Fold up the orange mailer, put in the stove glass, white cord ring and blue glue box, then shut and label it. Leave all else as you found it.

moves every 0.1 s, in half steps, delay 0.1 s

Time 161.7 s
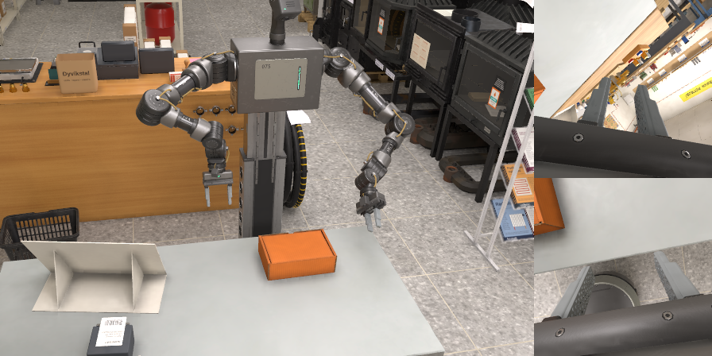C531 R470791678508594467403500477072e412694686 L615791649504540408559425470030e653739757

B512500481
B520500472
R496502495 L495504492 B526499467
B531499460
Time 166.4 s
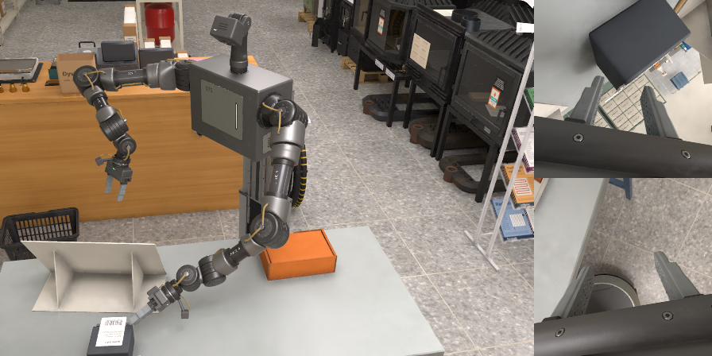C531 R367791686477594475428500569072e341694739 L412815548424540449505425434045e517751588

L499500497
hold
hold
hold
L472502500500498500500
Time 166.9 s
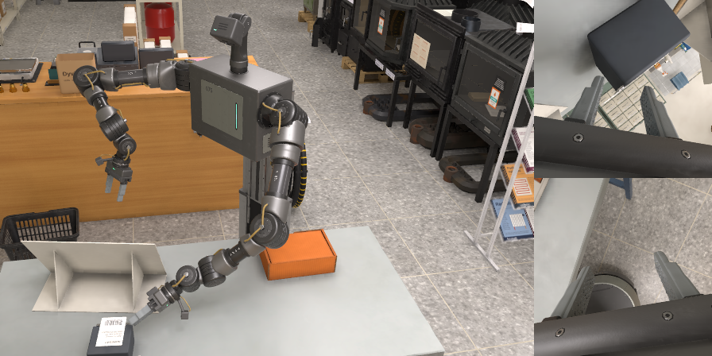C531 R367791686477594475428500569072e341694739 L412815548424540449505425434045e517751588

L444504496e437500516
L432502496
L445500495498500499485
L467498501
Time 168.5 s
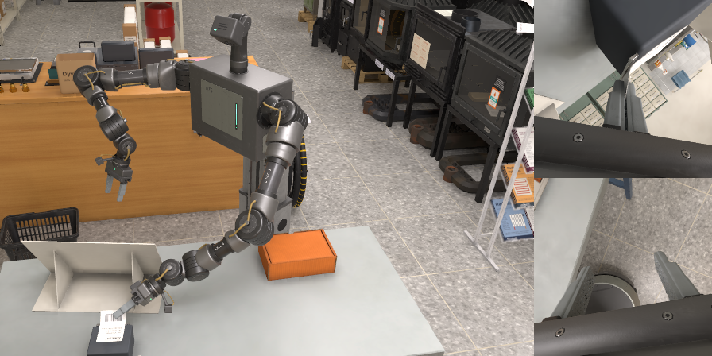C531 R366791686477594476428500569072e341695739 L398811551424540448505425435000e506750590

L502488497
hold
hold
hold
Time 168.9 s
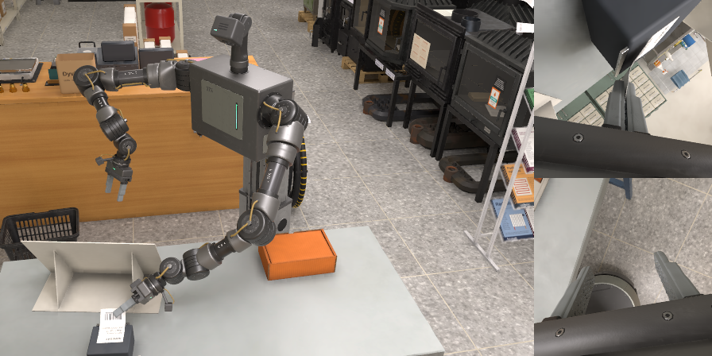C531 R367791686477594475428500569072e341694739 L399809550424539448506424435000e506750589

hold
L502476497
L505450491
L508434486
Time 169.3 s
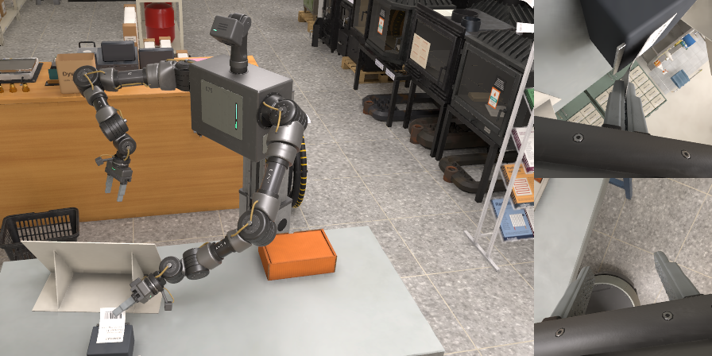C531 R367791686477594475428500569072e341694739 L399805549424539448506424435000e509748586

L511440486e528466465
L514440488
L520442491
L527442498
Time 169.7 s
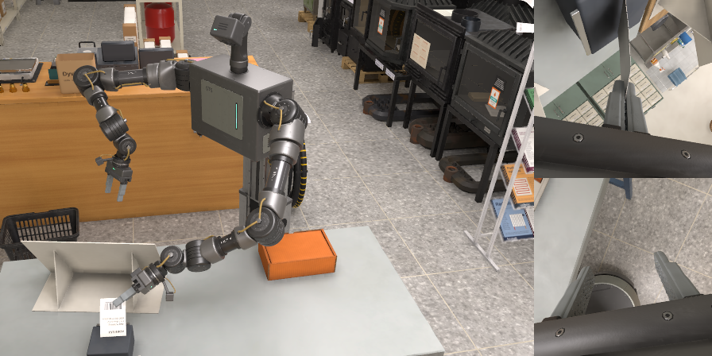C531 R367791686477594476428500569072e341694739 L402792547424539448505424435000e515741580

L533446499
L536458503
L530470504
L519484504
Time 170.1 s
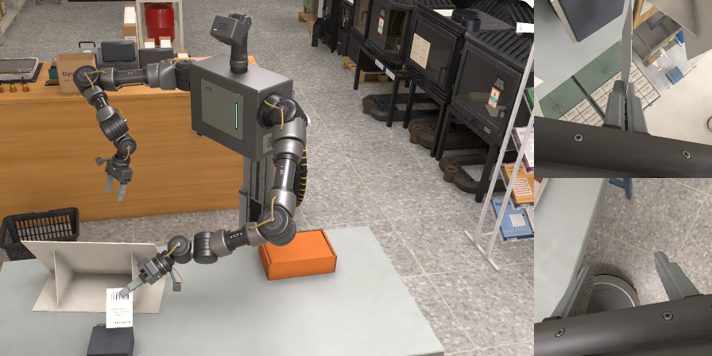C531 R367791686477594475428500569072e341694739 L409783547424539448506424435000e524737576

hold
hold
hold
hold
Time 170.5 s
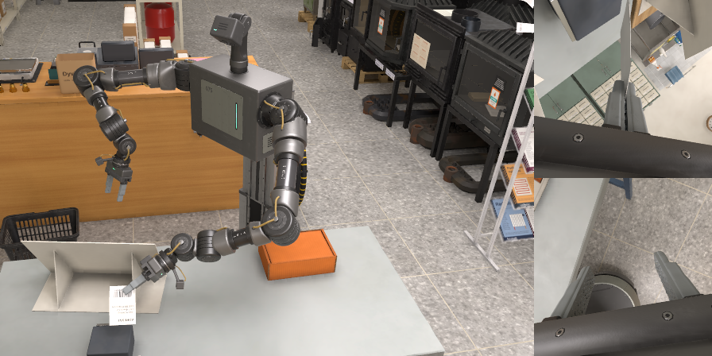C531 R367791686477594475428500569072e341694739 L409783547424539448505424435000e525737575

B498500503
B492500510
B484500520
B475499532
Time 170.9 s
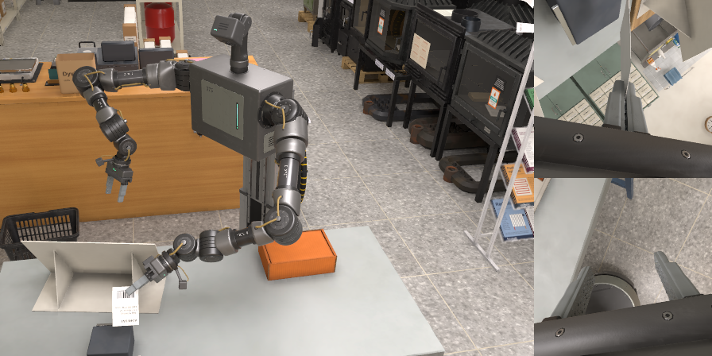C531 R369791684478594475426500567072e343694737 L416783547426540446507425435000e531737579

R506496501 L508494502 B467499542
B459498551
L505496503 B453498559
L503498502500498500500 B447497568
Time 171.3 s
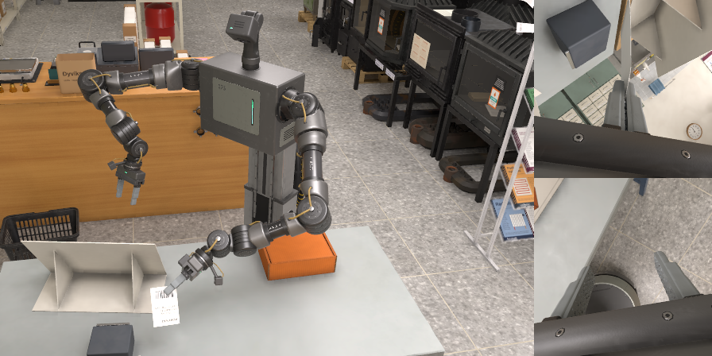C531 R385791679481594472417500555072e351694727 L451783550434540436517425437000e560737597

R502500501 B442496574
L502498504 B438496579
B436495581
B436495583
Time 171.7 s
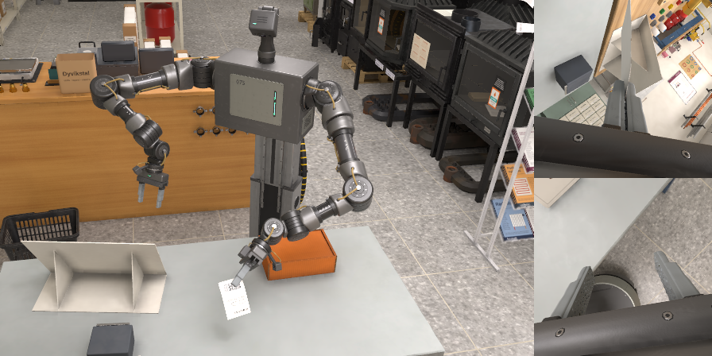C531 R411791675488594469407500536072e366695714 L504783564451540422531425442000e599737635

L501498503 B437495582
R497500501 B437495579
B441496575
B445496570
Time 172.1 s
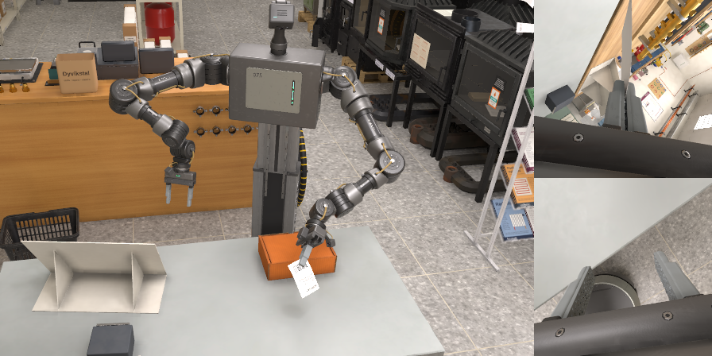C531 R437791678496594466401500513072e385694705 L554783592470540413544425451000e630737682

B450497563
B456497556
R497502498 L496502495 B463498548
L496502495 B470498538
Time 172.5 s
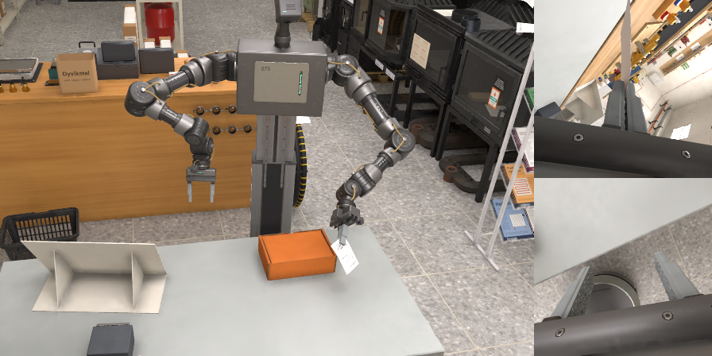C531 R456790683501594466400500496072e400694701 L586783618486539409551424459000e645737720

B478499526
R497502498 L497500498 B488499515
R495502497 L494500494
L495504492
